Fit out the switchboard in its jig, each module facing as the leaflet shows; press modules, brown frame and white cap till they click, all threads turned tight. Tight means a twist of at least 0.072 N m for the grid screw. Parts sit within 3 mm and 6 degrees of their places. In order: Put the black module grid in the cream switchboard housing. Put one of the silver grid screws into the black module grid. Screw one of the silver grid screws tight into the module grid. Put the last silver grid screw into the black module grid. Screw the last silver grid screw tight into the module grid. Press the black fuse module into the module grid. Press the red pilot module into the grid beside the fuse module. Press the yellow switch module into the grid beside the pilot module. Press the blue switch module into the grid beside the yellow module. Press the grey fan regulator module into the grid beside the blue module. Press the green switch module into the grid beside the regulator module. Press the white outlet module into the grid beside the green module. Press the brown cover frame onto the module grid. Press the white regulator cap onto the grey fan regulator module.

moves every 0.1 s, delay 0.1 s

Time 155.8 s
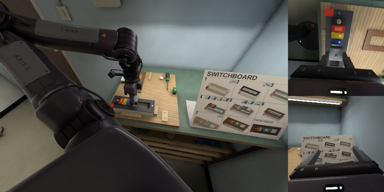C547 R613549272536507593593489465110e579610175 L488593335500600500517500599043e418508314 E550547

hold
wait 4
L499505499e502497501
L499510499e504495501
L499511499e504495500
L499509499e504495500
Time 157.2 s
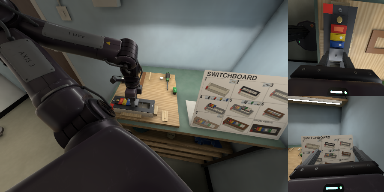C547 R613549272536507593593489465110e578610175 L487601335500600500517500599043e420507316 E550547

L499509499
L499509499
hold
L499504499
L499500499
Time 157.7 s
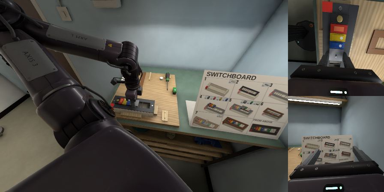C547 R613549272536507593593489465110e578610176 L488603336500600500517500599043e420508318 E550547

L499497499
L499495499
hold
hold
hold
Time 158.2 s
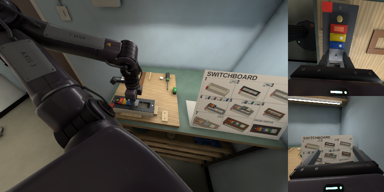C547 R613549272536507593593489465110e579610175 L488602335500600500517500599043e420507316 E550547

hold
L499501499
L499503499500501500512
hold
hold
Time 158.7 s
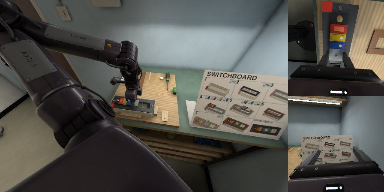C547 R613549272536507593593489465110e578610175 L487603336500600500517500599043e420507317 E550547

hold
L499500499500500500500
hold
hold
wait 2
L501486500
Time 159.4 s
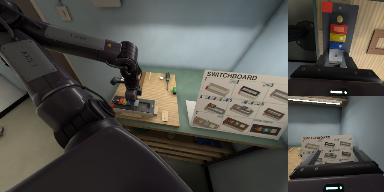C547 R613549272536507593593489465110e578610175 L487603336500600500517500599055e420507317 E550547

L506474505502500499503
L521474523511499496500
L535480540520497492500e514494510
L543487548519497490500e521494517
L545492549514497491500e529495523
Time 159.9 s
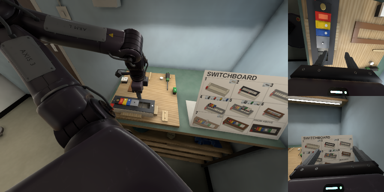C547 R613549272536507593593489465110e579610175 L499592348508598519514480597058e422505317 E550547

L543497546505497495500e541488522
L540501542498497499500e551485521
L536505536490497503500e561488521
L531508530482498508500
L526507524482499508500
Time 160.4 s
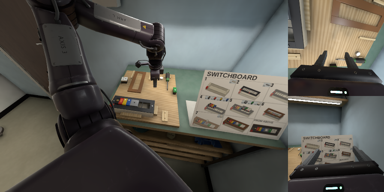C547 R613549272536507593593489465110e578610175 L521593372508598516507483598058e447499329 E550547

L521504518488499505500e549510515
L511501510494499503500e529511511
L503500503
hold
hold
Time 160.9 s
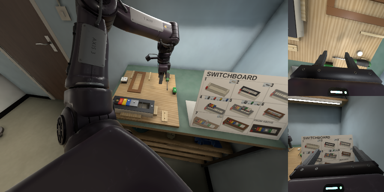C547 R612549271536507593593489465110e578610174 L528595378500600500507500600058e469501335 E550547

hold
B502497495
B506489482
B510481467
B512477462
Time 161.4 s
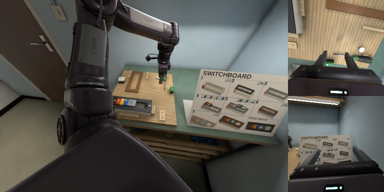C547 R613548271536507593593488465110e579610175 L529595378501600500507500600058e468501334 E551547

B510482470
B505492487
hold
hold
hold
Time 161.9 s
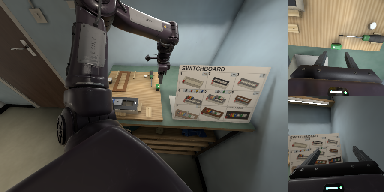C547 R611549272536507593593489465110e578610175 L527595379500600500507500600058e468501335 E550547

hold
hold
hold
hold
hold
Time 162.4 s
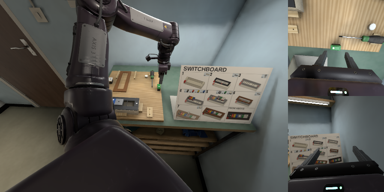C547 R612549272536507593593489465110e577610175 L528595379500600500507500600058e468501335 E550547

hold
hold
hold
hold
hold
